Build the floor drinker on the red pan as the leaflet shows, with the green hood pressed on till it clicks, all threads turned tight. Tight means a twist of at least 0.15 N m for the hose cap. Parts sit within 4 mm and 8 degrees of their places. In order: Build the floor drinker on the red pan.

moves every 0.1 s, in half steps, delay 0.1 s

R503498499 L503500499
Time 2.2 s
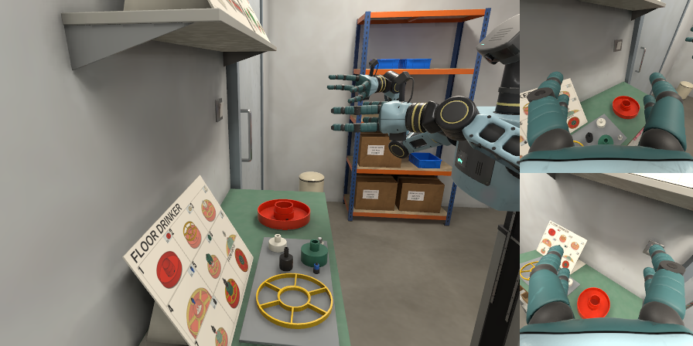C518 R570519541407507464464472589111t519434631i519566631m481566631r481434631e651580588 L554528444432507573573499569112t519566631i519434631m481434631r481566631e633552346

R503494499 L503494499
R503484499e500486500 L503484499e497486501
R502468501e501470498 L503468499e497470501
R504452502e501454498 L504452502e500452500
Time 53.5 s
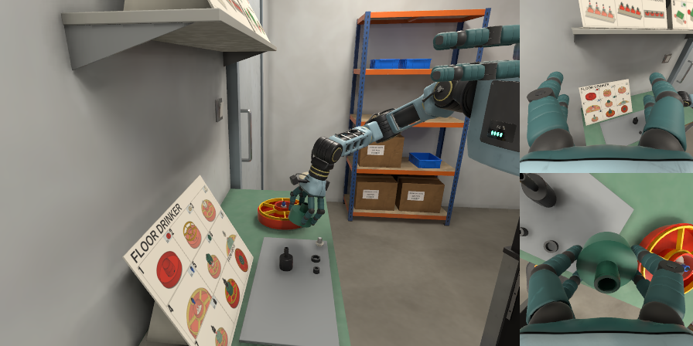C518 R532611494468595503465485593062t519461630i519540631m481540631r481461631e610549538 L559497364411507545545499589112t519566631i519434631m481434631r481566631e668521299

R471478629495544496500
R470482626493544486500
R472490621492540479500
R473494615489536474500
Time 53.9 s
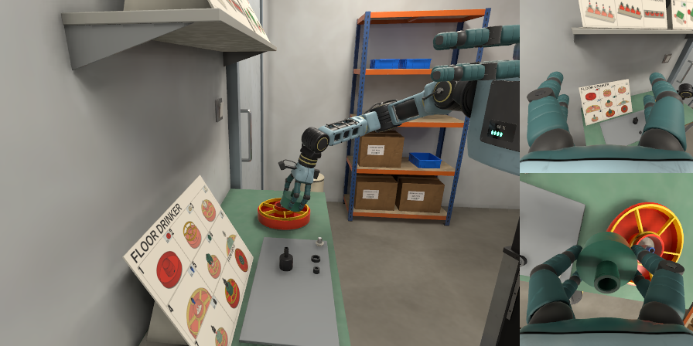C518 R526608515475597507489490599062t519461630i519540631m481540631r481461631e610544541 L560497364411507545545499589112t519566631i519434631m481434631r481566631e668521299

R474500606489530469500
R478506593487526469500
R485508572488518471500
R490508548490510476500i501455485m501455486r501543486
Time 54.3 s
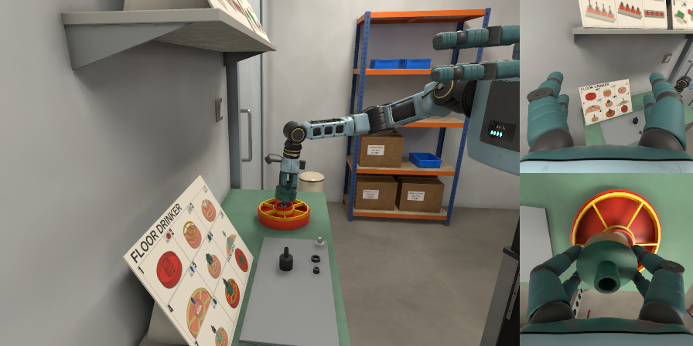C518 R522609532493600502504498600062t519461630i519540631m481540631r481461631e602547535 L559497364411507545545499589112t519566631i519434631m481434631r481566631e668521299

R497504523496504485500i501455485m501455486r501543486
R499500506499502493500i501455484m501455485r501543485
Ri501455484m501455485r501543485
R503498499i501455484m501455485r501543485
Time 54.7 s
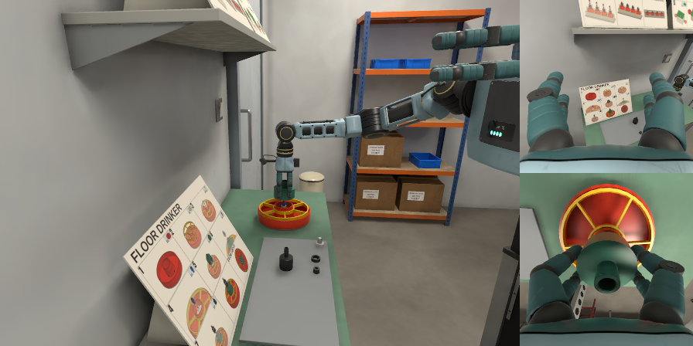C518 R521610535500600500506500600062t519461630i519539631m481540631r481461631e598548532 L559497364411507545545499589112t519566631i519434631m481434631r481566631e668521299

Ri501455484m501455485r501543485
Rt499527495i501455485m501455486r501543486
R503508499i501455485m501455486r501543486
R501524498i501455485m501455486r501543486
R501534498i501455484m501455485r501543485
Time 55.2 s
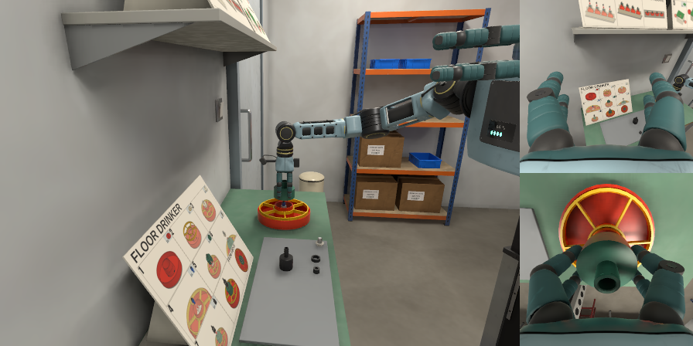C518 R522611535500600500506500600062t519461631i519539631m481540631r481461631e598548531 L559497364411507545545499589112t519566631i519434631m481434631r481566631e668521299

R500536500i501455484m501455485r501544485
R503532499i501455484m501455485r501544485
R502528501i501455484m501455485r501544485
R503524499i501455484m501455485r501544484
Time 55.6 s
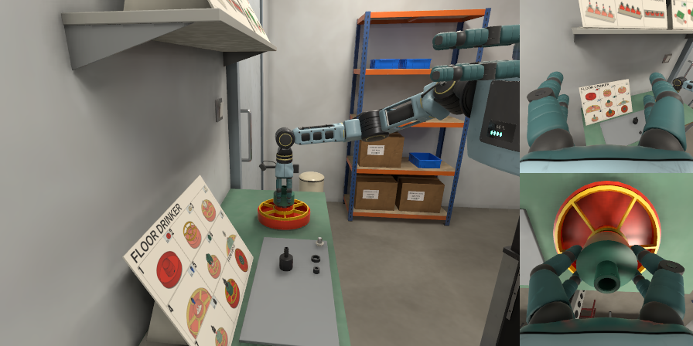C518 R521617535500600500506500600062t519461631i519539631m481540631r481461631e597550529 L559497364411507545545499589112t519566631i519434631m481434631r481566631e668521299

R503522499i501455485m501455486r501544485
R503516499i501455484m501455485r501544485
Ri502455484m502455485r502544485
Ri502455485m502455486r502544485
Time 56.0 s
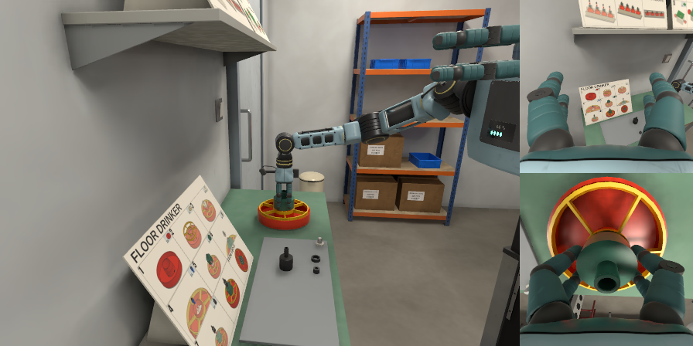C518 R521620535500600500506500600062t519461631i519539631m481540631r481461631e597551528 L559497364411507545545499589112t519566631i519434631m481434631r481566631e668521299

Ri502455485m502455486r502544485
Ri502455484m502455485r502544484
Ri502455484m502455485r502544484
R503502499i502455484m502455485r502544484
R503510499i502455484m502455485r502544484
R503518499i502455485m502455486r502544485
R503526499i502455485m502455486r502543485
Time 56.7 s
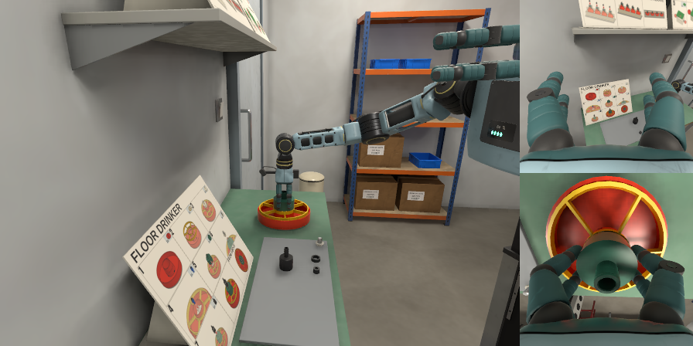C518 R521621535500600500506500600062t519461631i519539631m481540631r481461631e596551528 L560497364411507545545499589112t519566631i519434631m481434631r481566631e668521299

R502534501i502455485m502455486r502543485
R502534501
R502530501
R502520501
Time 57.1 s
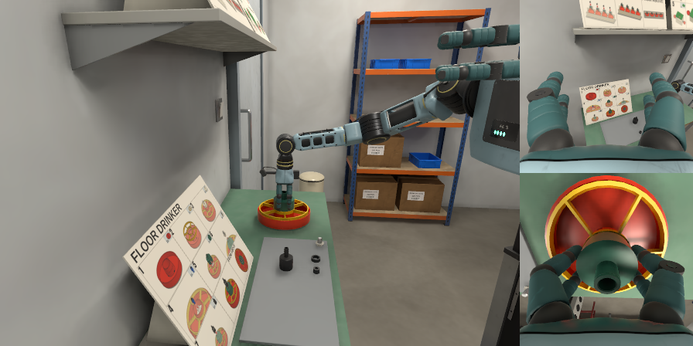C518 R521621535499600501506499600062t519461631i519540631m481540631r481462631e595552527 L561497363411507545545499589112t519566631i519434631m481434631r481566631e667521299

R502508501t499527494i500456485m500456486r500542486
R502498501
R502492501
hold
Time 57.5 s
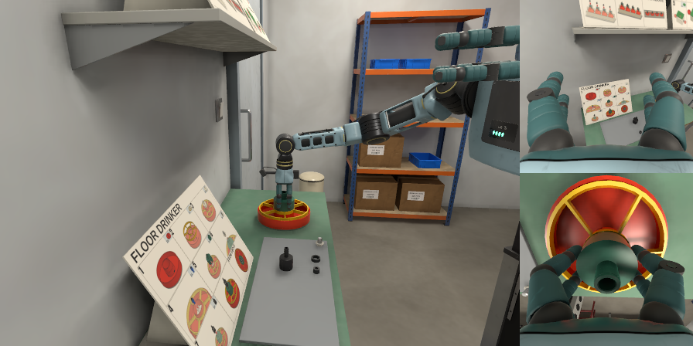C518 R521621535500600500506500600062t519461631i519539631m481540631r481461631e596552528 L559497364411507545545499589112t519566631i519434631m481434631r481566631e667521299

R502492501
hold
hold
hold
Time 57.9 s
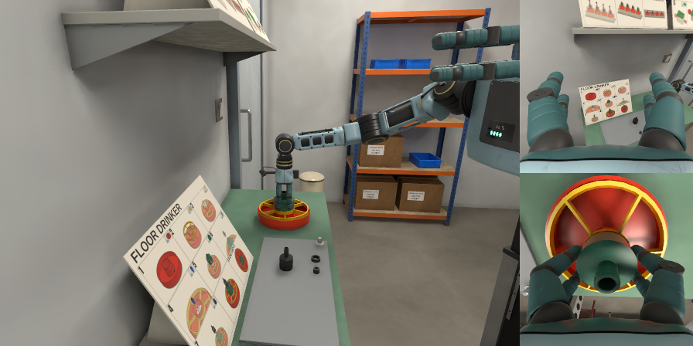C518 R521621535500600500506500600062t519461631i519539631m481540631r481461631e597552528 L559497364411507545545499589112t519566631i519434631m481434631r481566631e668521299

R503490499t500520497i500466492m500466493r500533492
R503488499t500507499i500488499m500488499r500512499
R503486499t500499500i500501500m500501500r500499500
R503482499t499497500i500503500m500503500r500497500
R503468499t500496500i500505500m500505500r500496500
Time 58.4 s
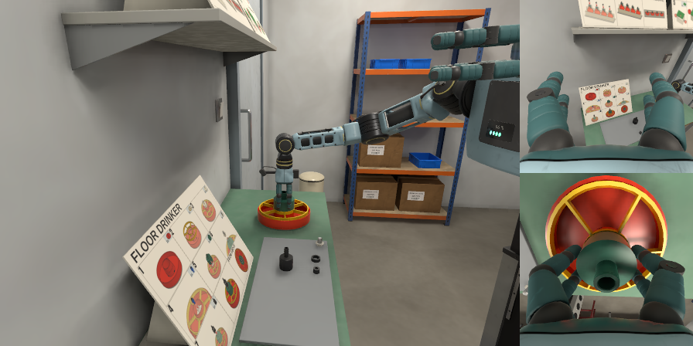C518 R521620535500600500506500600066t519459631i519542631m481543631r481458631e597551529 L559497364411507545545499589112t519566631i519434631m481434631r481566631e668521299

R503458499t499487500i500513500m500513500r500488500
R503444499i500511500m500510500r500488500
R503436499t499493501i500506500m500506500r500493500
R502438501m500501500
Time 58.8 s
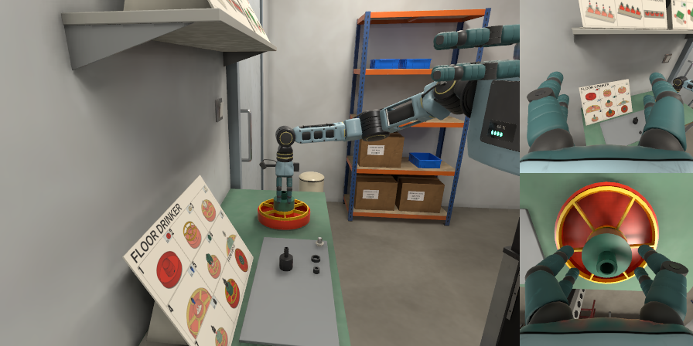C518 R521611535499600500506500600089t518447631i519552631m481553631r481447631e598549531 L559497364411507545545499589112t519566631i519434631m481434631r481566631e668521299

R503450499t500501500
R503466499
hold
hold
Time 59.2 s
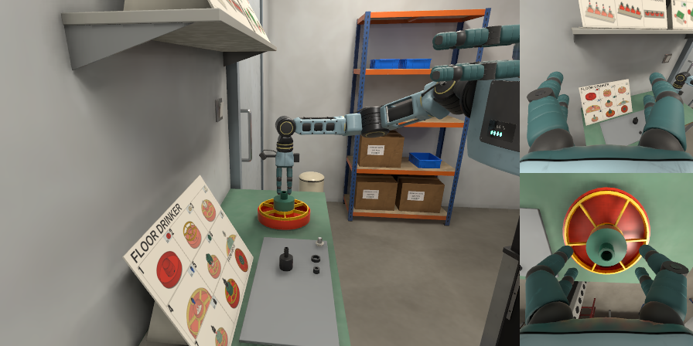C518 R521604535500600500506500600088t518448631i519552632m481553631r481447631e598547533 L559497364411507545545499589112t519566631i519434631m481434631r481566631e668521299

hold
hold
R514494473500498504500t500512500i500489500m500489500r500512500e517494516
R525488446501496509500
R541486413501494518500t500512500i500490500m500489500r500511500
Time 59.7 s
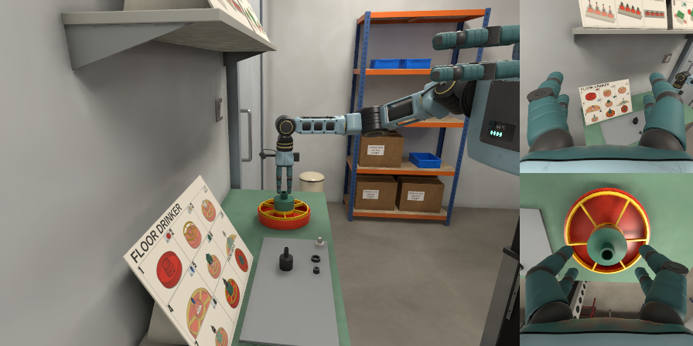C518 R522604533498600500506500600077t518454631i519547632m481548632r481453631e601546535 L559497364411507545545499589112t519566631i519434631m481434631r481566631e667521299

R551488389501492522500t500512500i500490500m500489500r500511500
R560496375500490526500t500512500i500489500m500489500r500512500
R560504369498488530500t500512500i500489500m500489500r500512500
R560516369496486529500t500512500i500488500m500488500r500512500
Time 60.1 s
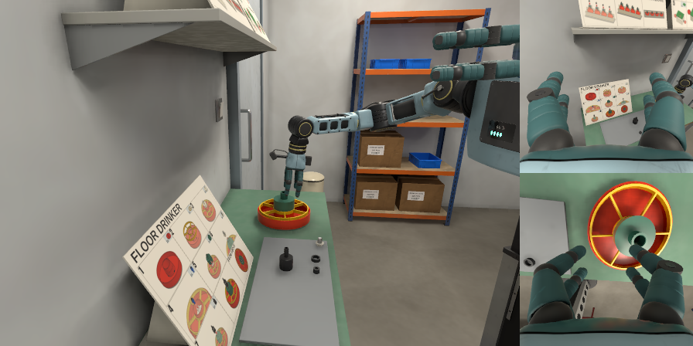C518 R529603516485599502502498600050t518469631i519535632m481535632r481466631e610542542 L560497364411507545545499589112t519566631i519434631m481434631r481566631e667521299

R559528371496486531500t500505500i500487500m500488500r500511500
R558540375495486528500t500505500i500494500m500494500r500506500
R555548382495488526500t500501500i500497499m500497499
R544546401495492522500t500508498i500490497m500490497r500510497
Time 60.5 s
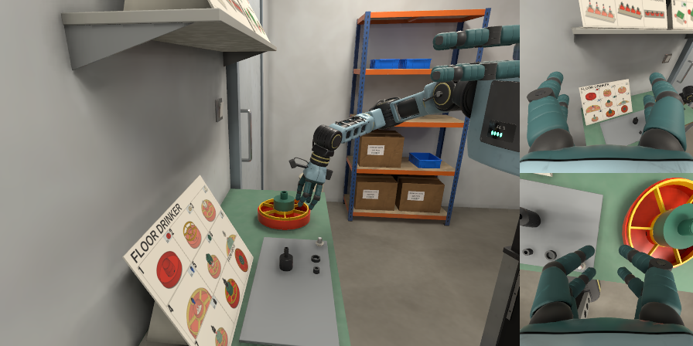C518 R538608495468595499494499600029t518478631i519524632m481524632r481477631e615544542 L559497364411507545545499589112t519566631i519434631m481434631r481566631e667521299

R534536425496494516500t500501499i500498499m500498499r500502499
R521522455498496510500t500506498i500490497m500490497r500510497
R511510479t500498501i500502501m500501501r500498501
Rm500502501
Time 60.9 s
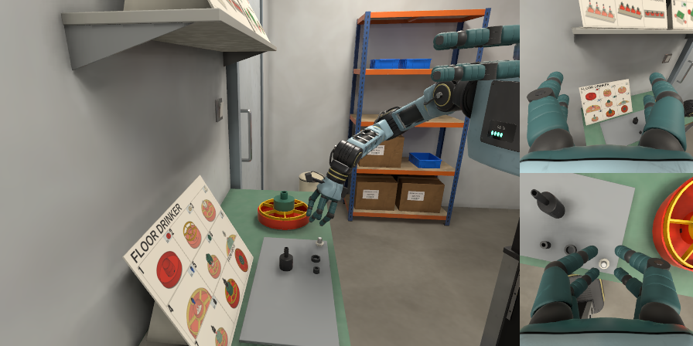C518 R543613483460592497491500600018t518483630i519517629m481517629r481484629e617551540 L559497364411507545545499589112t519566631i519434631m481434631r481566631e667521299

hold
hold
Rt500499500
Rr500499500
R502512501
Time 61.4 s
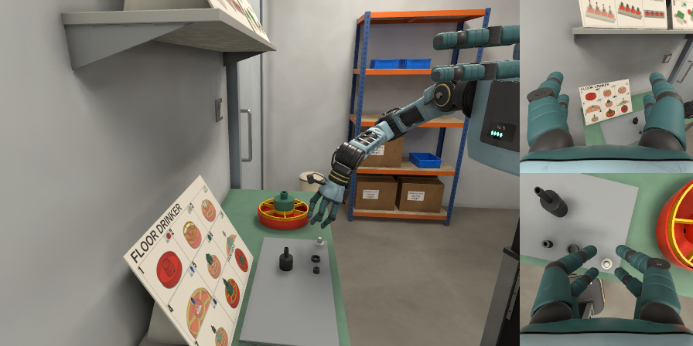C518 R543614482459591496491500600024t518480631i519520631m481520631r481480631e617551540 L559497364411507545545499589112t519566631i519434631m481434631r481566631e667521299

R501534503
R499556502498500499500e504522486
R500568500e505528483
R502564501
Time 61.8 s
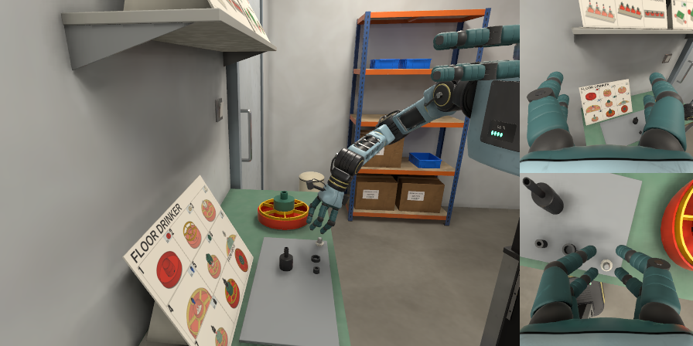C518 R543621483460592496491500600025t518479631i519520631m481520631r481480631e618554538 L559497364411507545545499589112t519566631i519434631m481434631r481566631e667521299

R502554501
R504538502
hold
hold
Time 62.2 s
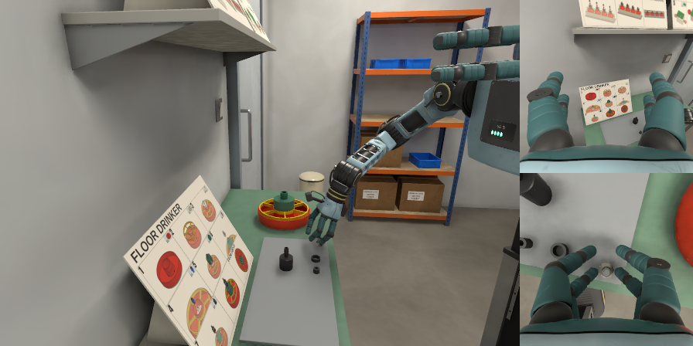C518 R543629483460592496491501600025t518479631i519520631m481520631r481479631e619558536 L559497364411507545545499589112t519566631i519434631m481434631r481566631e668521299

hold
hold
Rm500492500r500508500
Rm500491500r500510500
Rr500508500
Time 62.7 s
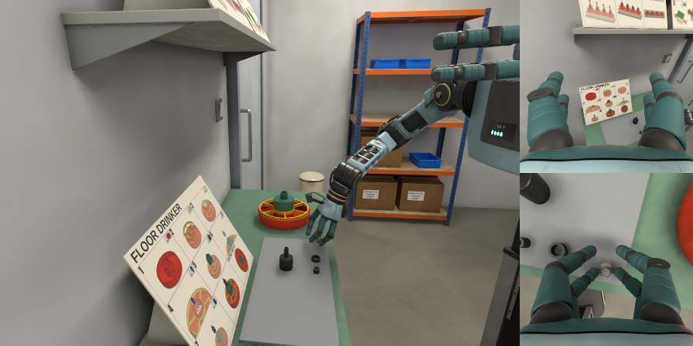C518 R543629483460592496491501600025t518479631i519520631m481515631r481485631e619558536 L559497364411507545545499589112t519566631i519434631m481434631r481566631e668521299

hold
Rm500494500r500505499
Rm500492499r500508498
Rm500490498r500511498
Rm500488497r500513497
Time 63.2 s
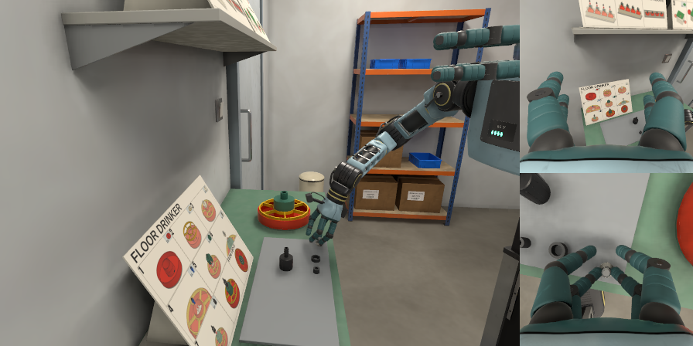C518 R543629483460592496491500600025t518479631i519520631m481513632r481487632e619558536 L560497364411507545545499589112t519566631i519434631m481434631r481566631e668521299

Rm500487495r500514495
Rm500485493r500516493
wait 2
R500480500
R500458500
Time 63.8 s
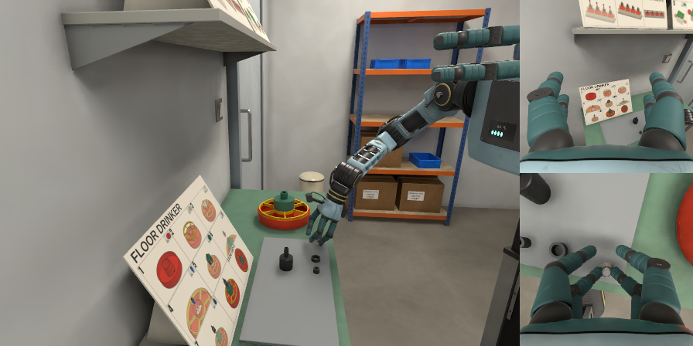C518 R543629483460592496491501600025t518479631i519520631m481513632r481488632e619558536 L559497364411507545545499589112t519566631i519434631m481434631r481566631e667521299

R502440501
R502436501
R503454499
hold
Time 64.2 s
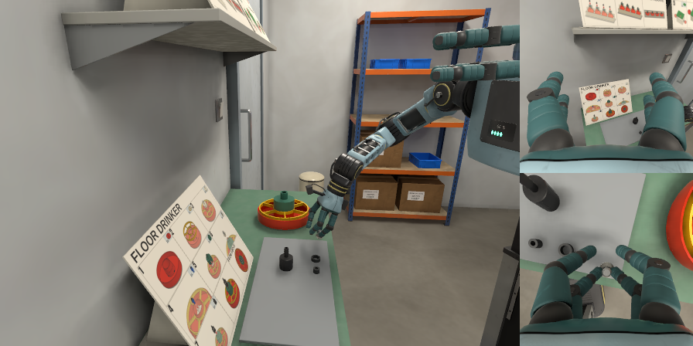C518 R543620483460591496491500600025t518479631i519520631m481513632r481488632e618553539 L559497364411507545545499589112t519566631i519434631m481434631r481566631e668521299

hold
R502496501
hold
hold
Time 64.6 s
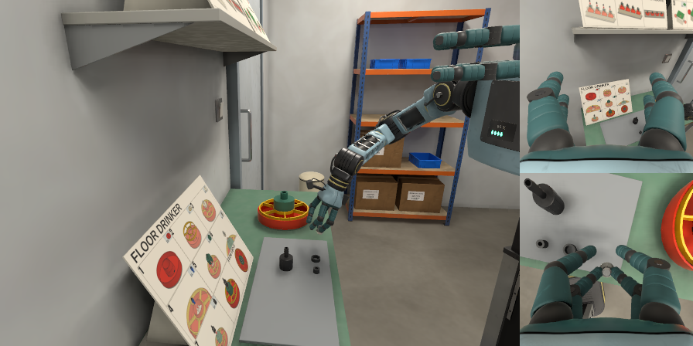C518 R543618482460591496490501600025t518479631i519520631m481513632r481488632e618553539 L559497364411507545545499589112t519566631i519434631m481434631r481566631e668521299

R491488527500506500500
R479478554500512500500e496462520
R466462585500522500500e494440530
R458452604500528500500
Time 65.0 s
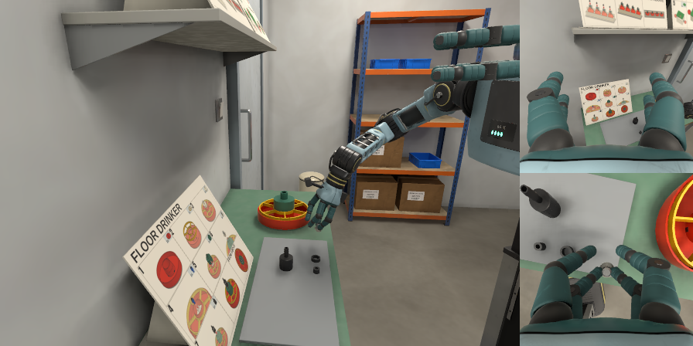C518 R541616488460592497495501600025t518479631i519520631m481513632r481488632e617548542 L560497364411507545545499589112t519566631i519434631m481434631r481566631e668521299

R453444615502534501500
R452442617502536501500
R454442619501538503500
R454446619501538503500
